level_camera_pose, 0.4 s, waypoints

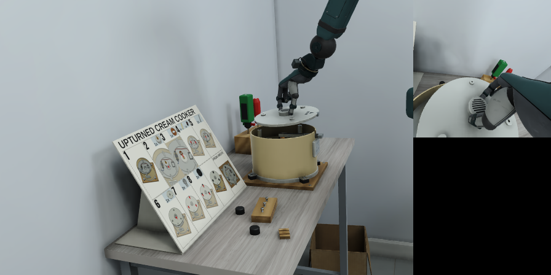R 230 288 1390, -22 97 -11, -45 0 89, 26, tips 15 18 124, 14 72 125, 7 45 63. Base. Camera 499, -2 25 97, 100 10 0
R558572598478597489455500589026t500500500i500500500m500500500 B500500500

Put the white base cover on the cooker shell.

R555576591478597489456500590011t502526494i504475493m500499501 B500500499
